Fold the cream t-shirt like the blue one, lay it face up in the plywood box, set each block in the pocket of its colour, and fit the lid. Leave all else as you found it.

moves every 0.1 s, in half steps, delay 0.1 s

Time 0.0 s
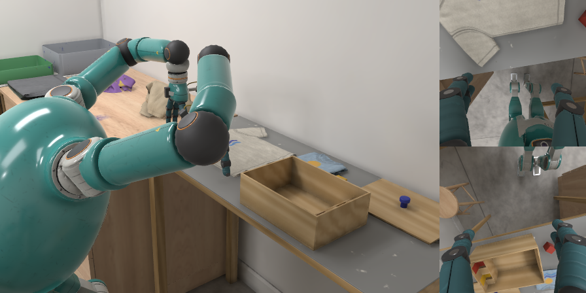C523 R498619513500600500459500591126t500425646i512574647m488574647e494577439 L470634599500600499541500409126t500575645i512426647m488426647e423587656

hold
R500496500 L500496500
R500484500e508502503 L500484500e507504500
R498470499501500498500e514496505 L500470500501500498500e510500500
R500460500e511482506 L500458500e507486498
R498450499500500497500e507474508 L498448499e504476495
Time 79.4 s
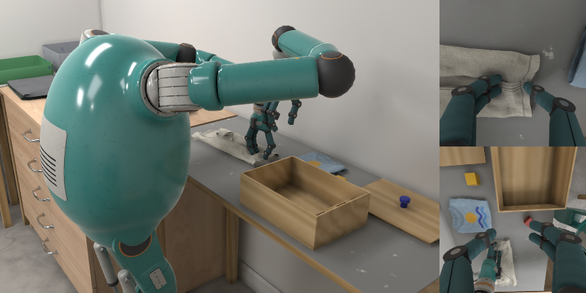C523 R545618569500600500420500440055t500463646i512535646m488535646e560563495 L536664619500600500563500423032t500525646i512476647m488476646e471590654

L496504505t500495500i500506500m500504500
L496504505t500495500i500506500m500504500
L495504506t500495500i500506500m500504501
L494504505t500495500i500506500m500504501
L495504504t500495500i500506500m500504500
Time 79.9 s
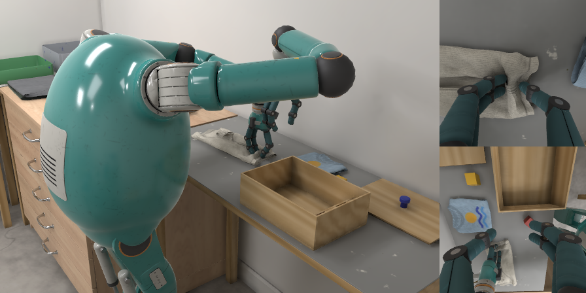C523 R545618569500600500420500440055t500463646i512535646m488535646e560563495 L535664620500600500563500423020t500519645i512482647m488481646e470590655

L496504505t500495500i500506500m500505500
L495504506t500495500i500506500m500505500
L495504506t500495500i500506499m500505500
L496506505t500494500i500507499m500505500
L496506505t500494500i500507500m500505500
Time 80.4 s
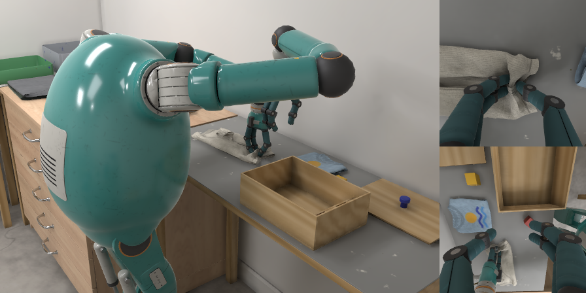C523 R545618569500600500420500440055t500463646i512535646m488535646e560563495 L534664621500600500564500423008t500513646i512489647m488487647e469590656

L494506505t500499500m500506500
L495506504t500499499i500507499m500506500
Li500509498m500507499
Lm500507499
Li500503499m500507499
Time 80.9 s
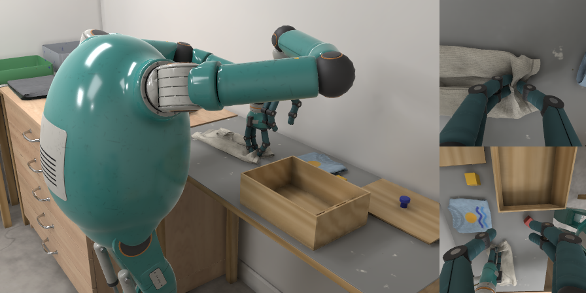C523 R545618569500600500420500440055t500463646i512535646m488535646e560563495 L533664622500600500563500423005t500515647i512494648m488492648e469590657

Lm500507499
Lt500491496i500508496m500507497
Lt500478490i500518492m500516492
Lt500468481i500527485m500524486
Lt500465478i500529483m500526484
Lt500466479
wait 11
L499504502
L499496502
L499488502498500499500
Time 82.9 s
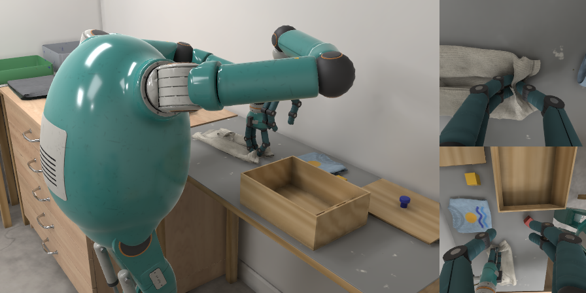C523 R545618569500600500420500440055t500463646i512535646m488535646e560563495 L533664622500600500563500423000t500513645i512495648m488496646e469590657

L499482502
L499476502498500499500
L496472502497500498500
L495472504
L495472506498500499500
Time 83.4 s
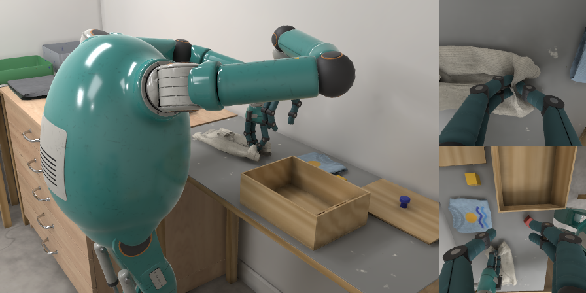C523 R545618569500600500420500440055t500463646i512535646m488535646e560563495 L533659623502600499563498423000t500513645i512495648m488496646e467587659

L495470506497500498500
L492470507495500496500
L490470510494500498500
L488470513494500498500
L485468517494498495500
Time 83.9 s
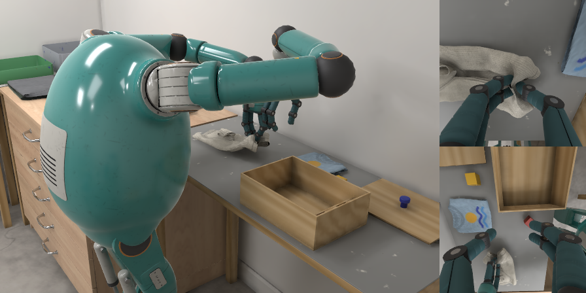C523 R545618569500600500420500440055t500463646i512535646m488535646e560563495 L531651625504600495563494423000t500513645i512495648m488496646e463583663

L480468520492498494500
L478470523490500493500m500524486
L476472527490500493500
L476474527492498494500
L477480525492498494500
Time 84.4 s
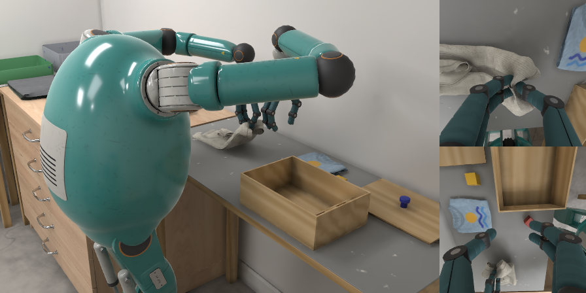C523 R545618569500600500420500440055t500463646i512535646m488535646e560563495 L525641631511599487564483425000t500513645i512495648m488496646e451580673

L477484525492500494500
L476486527492500494500
L477490525492498494500
L478492523492498494500
L478492523492500494500
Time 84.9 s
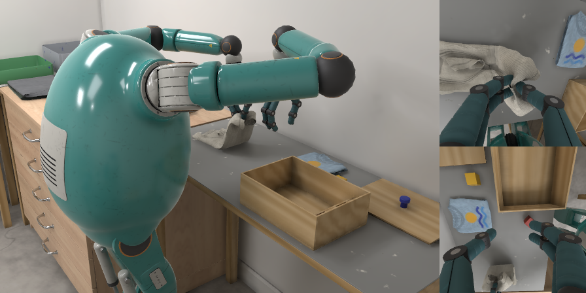C523 R545618569500600500420500440055t500463646i512535646m488535646e560563495 L519637638517597480563474427000t500513645i512495647m488496646e438579678

L479492522492500494500
L479494522492500494500
L482496521495500494500
L483498520496498495500
L484500515495498496500
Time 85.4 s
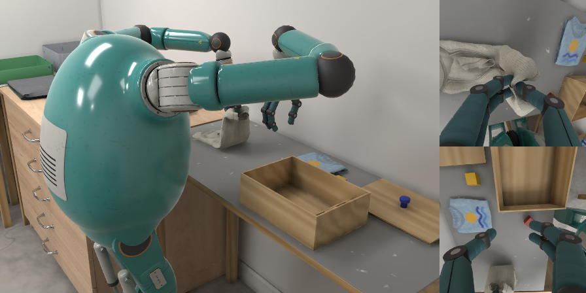C523 R545618569500600500420500440055t500463646i512535646m488535646e560563495 L513635644523594475562466429000t500513645i512495647m488496646e428579681

L488500513495500496500
L493500510497500498500
hold
L500500500
hold
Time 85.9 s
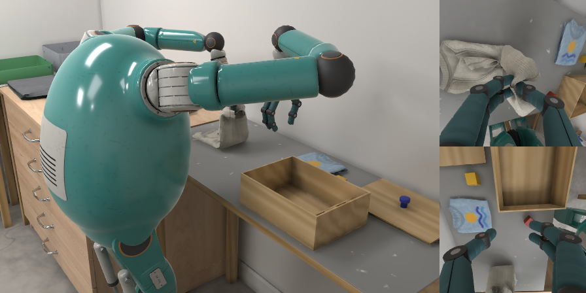C523 R545618569500600500420500440055t500463646i512535646m488535646e560563495 L511635647525593472562463431000t500513646i512495647m488496646e424580682

hold
hold
hold
L500498500
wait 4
L495502506
L489504512502500501500
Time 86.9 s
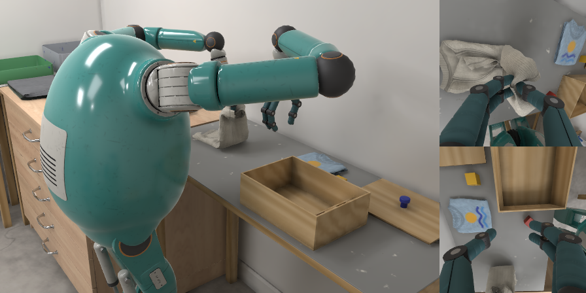C523 R545618569500600500420500440055t500463646i512535646m488535646e560563495 L511635647525593472561463430000t500513646i512495647m488496646e424580682

L485506517
L484508518500500503500
L484508518502500504500
L483510520503500502500
L480512520503500502500
